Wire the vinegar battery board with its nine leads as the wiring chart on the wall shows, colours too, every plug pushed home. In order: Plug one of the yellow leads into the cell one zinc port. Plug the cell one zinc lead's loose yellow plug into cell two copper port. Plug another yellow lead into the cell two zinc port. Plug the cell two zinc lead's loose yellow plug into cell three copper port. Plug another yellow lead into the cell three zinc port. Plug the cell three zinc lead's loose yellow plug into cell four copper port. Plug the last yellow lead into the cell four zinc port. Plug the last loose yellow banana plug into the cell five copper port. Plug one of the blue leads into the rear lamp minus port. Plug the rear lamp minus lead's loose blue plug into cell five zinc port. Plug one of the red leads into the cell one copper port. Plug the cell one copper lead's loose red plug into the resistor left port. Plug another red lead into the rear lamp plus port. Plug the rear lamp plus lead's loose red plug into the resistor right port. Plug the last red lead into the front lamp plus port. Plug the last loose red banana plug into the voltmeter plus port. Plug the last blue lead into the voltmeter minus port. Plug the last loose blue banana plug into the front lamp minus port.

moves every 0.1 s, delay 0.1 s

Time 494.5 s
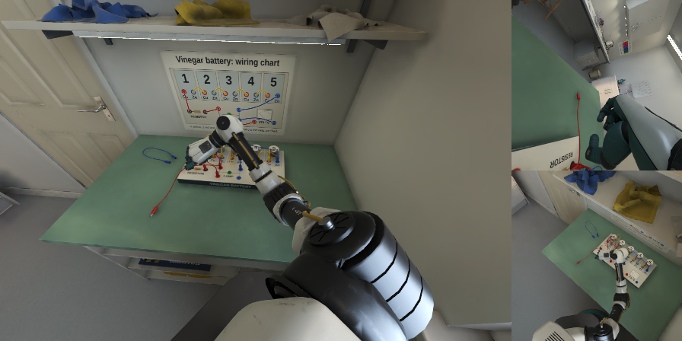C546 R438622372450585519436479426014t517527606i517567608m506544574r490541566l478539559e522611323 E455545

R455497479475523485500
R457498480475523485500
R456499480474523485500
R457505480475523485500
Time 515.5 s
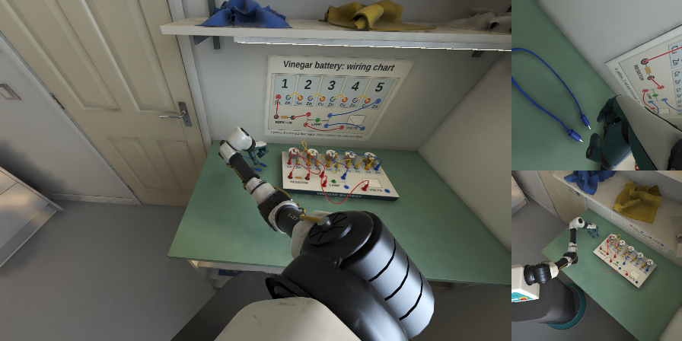C546 R507644406534593487533501594011t517528606i517566608m506543574r490540566l478539559e518615318 E455545

R499505494498499493500
R498510492495498486500
R498512492494497480500
R497516492493496477500
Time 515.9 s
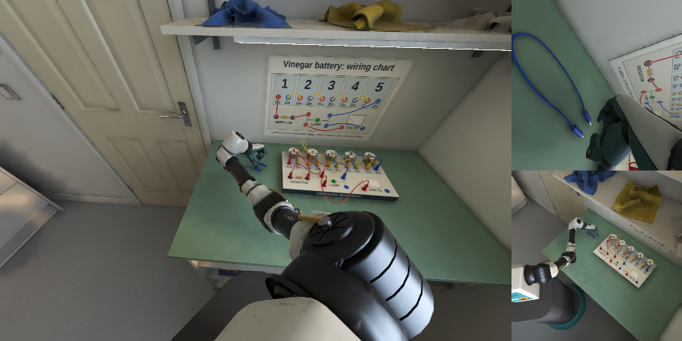C546 R507648404547587484531501595011t517528606i517566608m506543574r490540566l478539559e514615317 E455545

R498518493494496479500
R499517496496497487500
R500513497
R500508496
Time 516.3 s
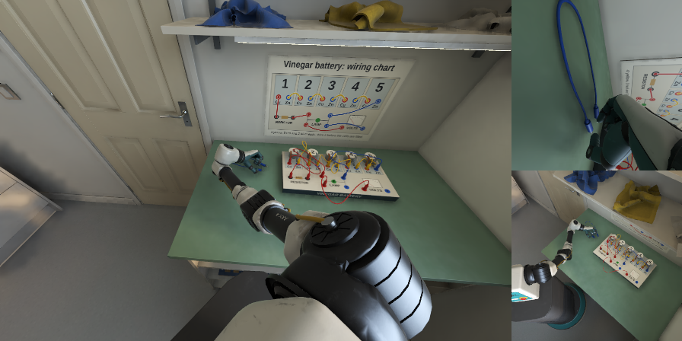C546 R508655402567571481527501596011t517528606i517566608m506543574r490540566l478539559e505612316 E455545

R499505494
R498502494
R498502494
R500503496
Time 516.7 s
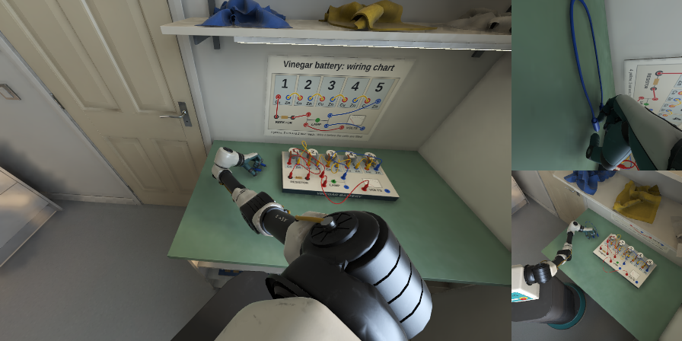C546 R507657400567572481527501596011t517528606i517566608m506543574r490540566l478539559e505613315 E455545

R500504498
hold
hold
hold
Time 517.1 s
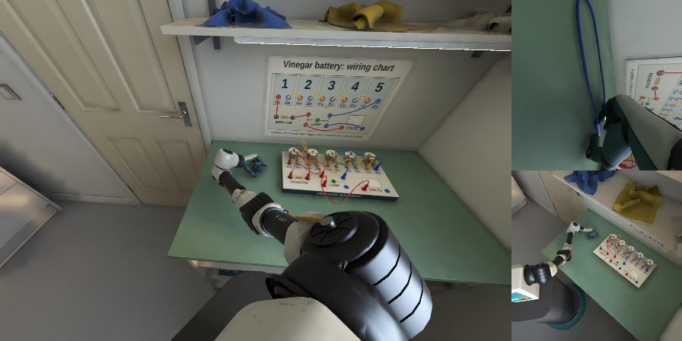C546 R507659400567572481527500596011t517528606i517566607m506543574r490540566l478539559e505614315 E455545

Rt501505500i501495500
hold
hold
Ri500495500
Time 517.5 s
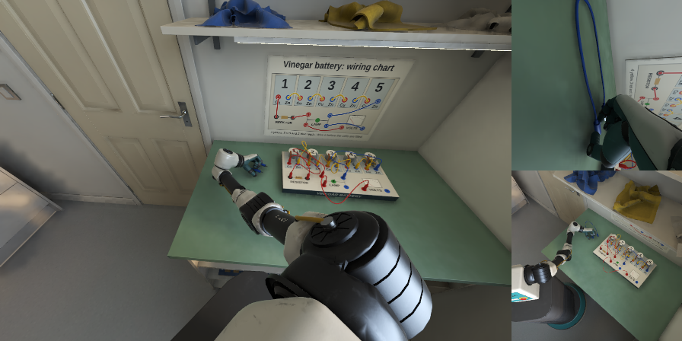C546 R506659400567572481527500596006t517532606i518562607m506543574r490540566l478539559e504614315 E455545

hold
Rt500498500i500496500
Rt500496500
R501500497t500501499i500498499r500500499
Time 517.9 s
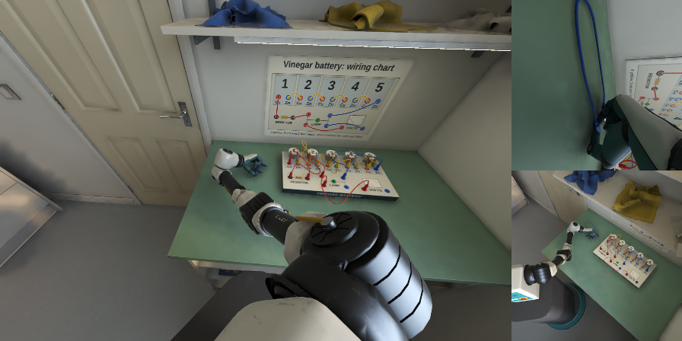C546 R506659400567572481527500596004t517532606i518559608m506543574r490540566l478539559e504614315 E455545

Rt501507498i501495498m500500497r500500497l501500498
Rt501510497i501493497
Rt501507497i501493497m500500497r500500497l501501497
Rt501508497i501492497m500500497r500500497
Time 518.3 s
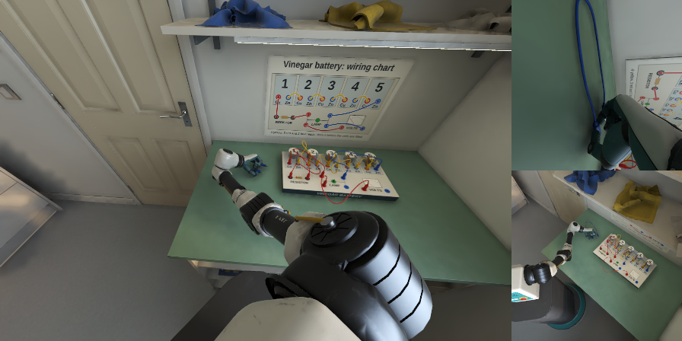C546 R507659400567572481527500596002t517534606i518558607m506543571r490540563l479539558e505614315 E455545

Rm500500497r500500497l500500498
Rm500500497r500500497l500500498
Rt501508496m500500497r500500497l500500498
hold
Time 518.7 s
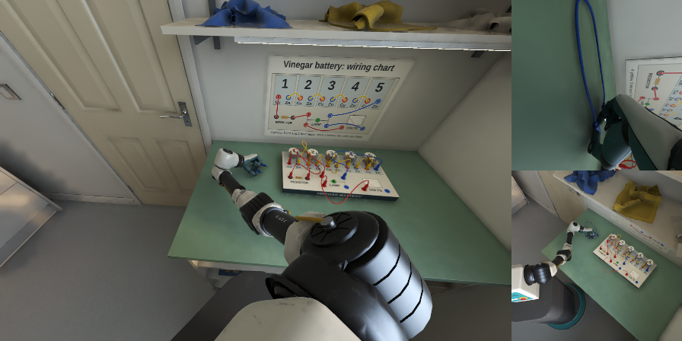C546 R507659400567572481527500596002t517534606i518558607m506543567r490540559l479540554e505614315 E455545

Rm500500497r500501498l500501498
hold
R501498498
R501494498m500501499r499501499l500501498
R501488497501500499500
R500475494504502497500t501505497i501495497m500501499r500501499
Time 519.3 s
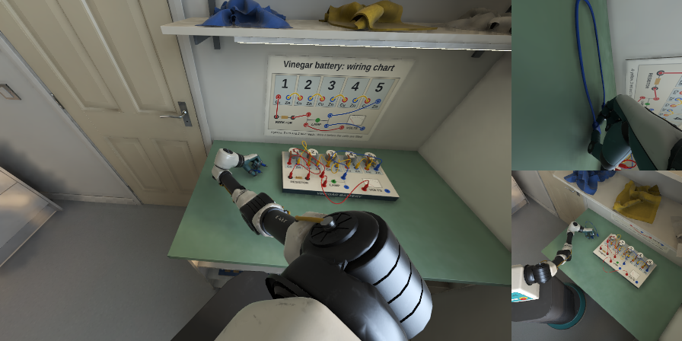C546 R507658400567572481527501596002t517534606i518557608m506544564r490541557l478541552e505614315 E455545

R498460488509504494500t501503498i501497498r500501499
R497451482516507492500m500501500r500501500l500500501
R497448478522509492500t500504498i500496498
R497447476526510492500t500505498i500495498r500501500
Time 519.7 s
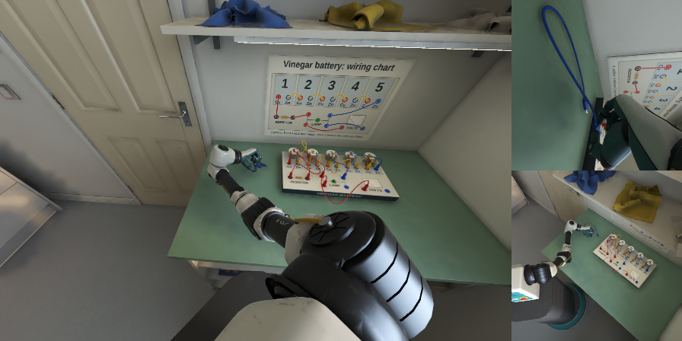C546 R506644396571569486532486594003t518534606i519558607m506545563r490542556l478542551e506617311 E455545

R497447475529510493500t500506497i501494497l501500500
R496449474530510495500
R496449473531509497500t501508496i501493496
R495450471531508499500
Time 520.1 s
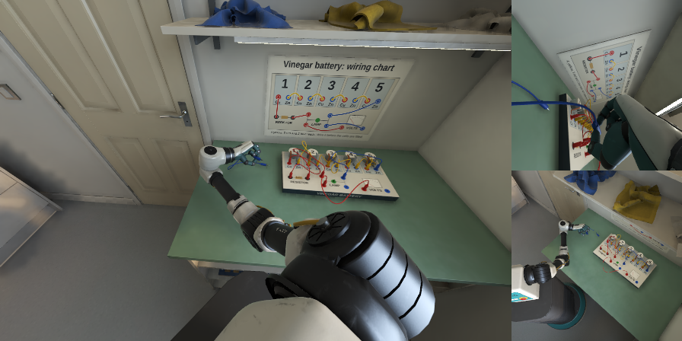C546 R505623387576565503541448575003t517534606i518558607m506545563r490543556l478542551e506621305 E455545

R495450470532507499500t501509495i502491496
R496451468533506500500l500500499
R496453467532506501500
R496454466532505502500
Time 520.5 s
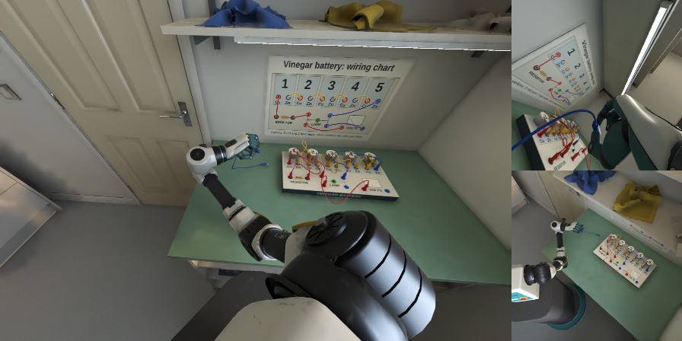C546 R504603376577559524547421541003t517534606i519557608m506545563r490543556l478542551e504624300 E455545

R496455465531505502500
R496456463530505502500
R497457462530505503500
R497459463528505503500
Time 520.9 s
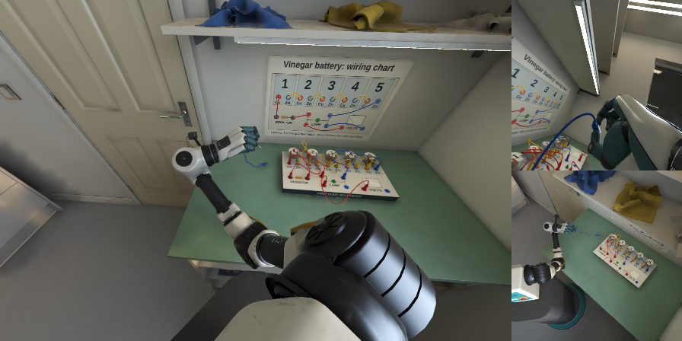C546 R502584362578546543551414500002t517534606i519557608m506545563r490543556l478542551e501625296 E455545

R498462466524505502500
R498469473517505502500
R498478481509505501500
R498487489504503501500t501508496i500492496m500500499
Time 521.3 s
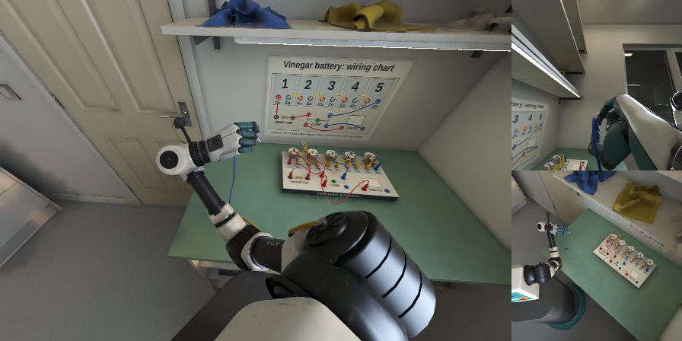C546 R501568349579533551554422468002t517534606i519557608m506545563r490543556l478542551e496623294 E455545

R499493495t501505498i500495498r500500499
Ri500496498m500499500l500500501
Rm500500501r500499500
Rr500499501
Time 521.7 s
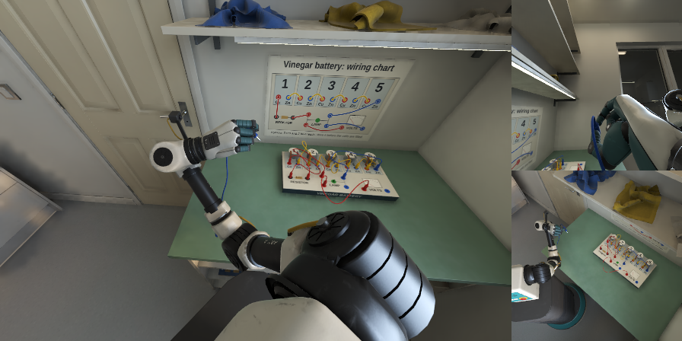C546 R501565347580532550554424464003t517534607i518557608m506545562r490543556l478542551e494622294 E455545

Rm500500501
hold
hold
B499500498
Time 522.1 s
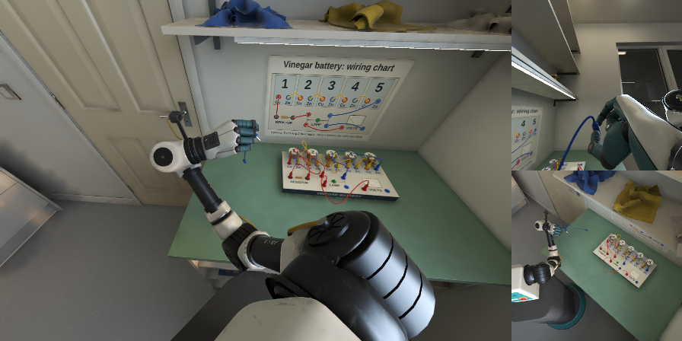C546 R501565347580532550554424464002t517534607i518557608m506545564r490542557l478542551e494622294 E455545

B496498489
B490497475
B484495460
B480494447
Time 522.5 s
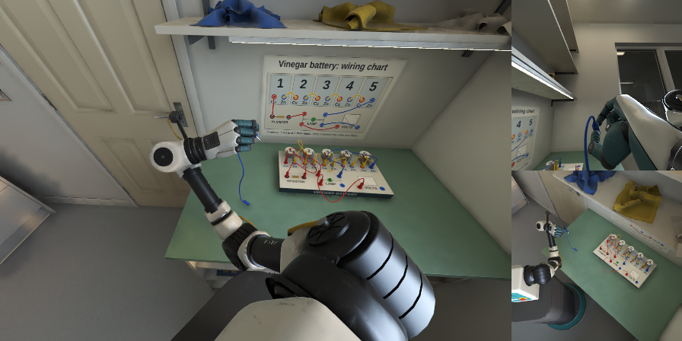C546 R501565347580532550553424464002t517534607i518557608m506545564r490542557l478542551e495622293 E455545

B476493437
B473492431
B471491427
B472492428
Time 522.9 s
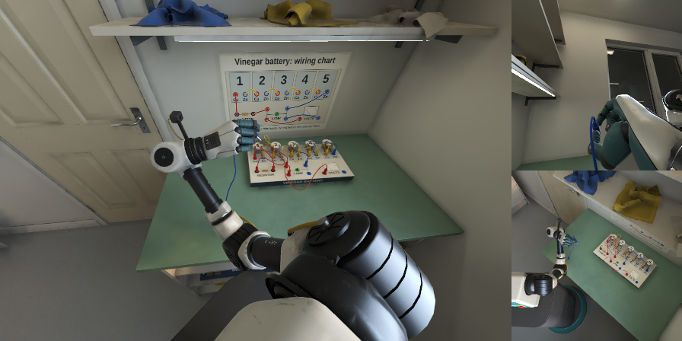C546 R501565346580532550553424464002t517534607i518557608m506545564r490542557l478542551e494622294 E455545

B474493431
B476493438
B479494447
B484495459
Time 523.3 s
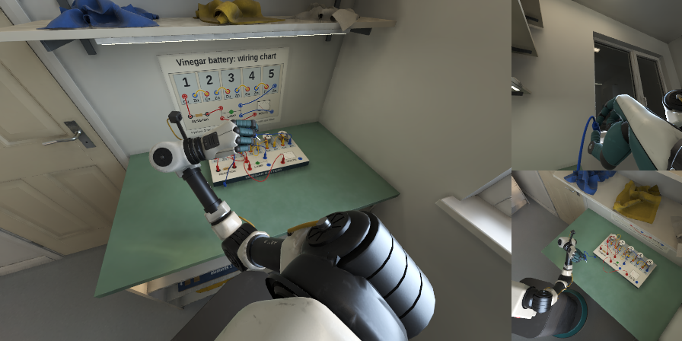C546 R500565347580532550554424464002t517534607i518557608m506545564r490542557l478542551e493622294 E455545

B490497473
B496499488
hold
hold
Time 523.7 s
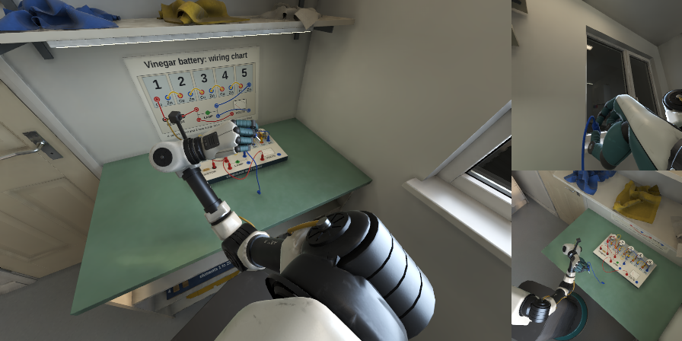C546 R500565347580533550554424464002t517534607i518557608m506545564r490542557l478542551e492622294 E455545

hold
hold
hold
hold
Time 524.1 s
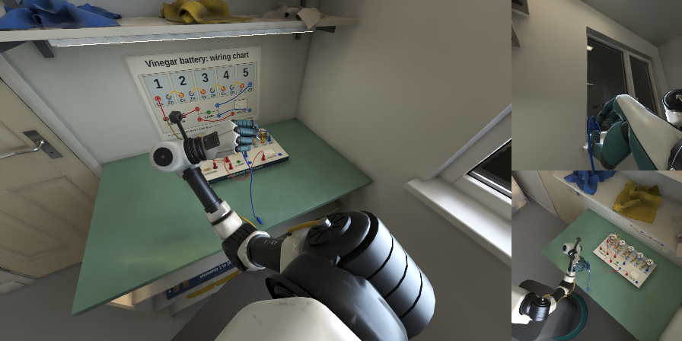C546 R501565347580532550553424464002t517534607i518557608m506545564r490542557l478542551e494622294 E455545

hold
hold
hold
hold
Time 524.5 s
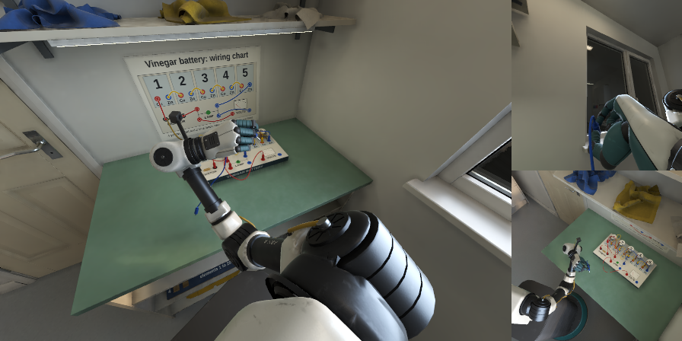C546 R501565347580532550553424464002t517534607i518557608m506545564r490542557l478542551e494622294 E455545

hold
hold
hold
hold
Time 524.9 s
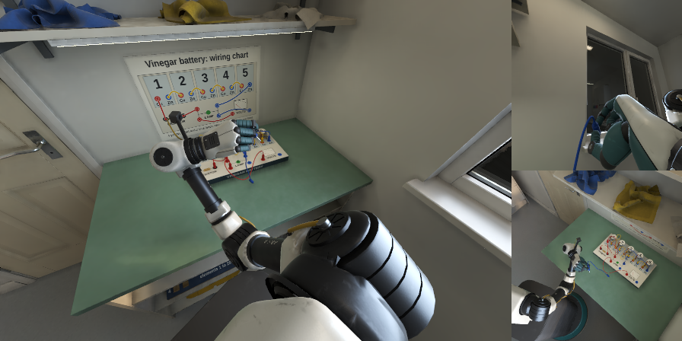C546 R501565347580532550554424464002t517534607i518557608m506545564r490542557l478542551e494622294 E455545

hold
hold
hold
hold
